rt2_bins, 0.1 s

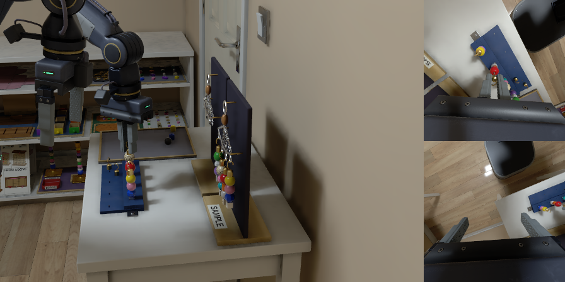R 377 -312 268, -11 2 -99, 30 95 -2, 110. L 485 -56 114, 0 0 -100, -78 62 0, 11. Base. Camera 486 -1196 594, 15 91 -38, 99 -16 0

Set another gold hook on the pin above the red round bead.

0 128 128 128 128 128 128 0 128 128 127 128 128 126 255 128 128 128
